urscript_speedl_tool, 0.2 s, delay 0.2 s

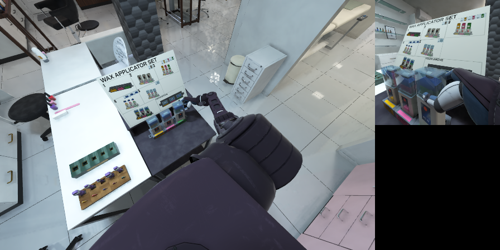R -41 643 476, -63 68 -37, -66 -23 71, 28, tips 31 25 101, 17 69 107, 4 62 105, -9 36 47, -18 35 42. Base. Head -44 61. Camera 782, 0 87 48, 100 0 0

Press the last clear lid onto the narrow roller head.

speedl(in_tool([0.009, -0.001, -0.003, 0.01, 0.01, 0.01]), a=5)
rq_move(211)
set_thumb([0.005, 0.009, -0.003])
set_index([0.004, 0.005, 0.001])
set_middle([0.000, 0.000, 0.000])
set_ring([0.000, 0.000, 0.000])
set_little([0.000, 0.000, 0.000])
set_base([0.000, 0.000, 0.00])
set_head([0.00, 0.00])
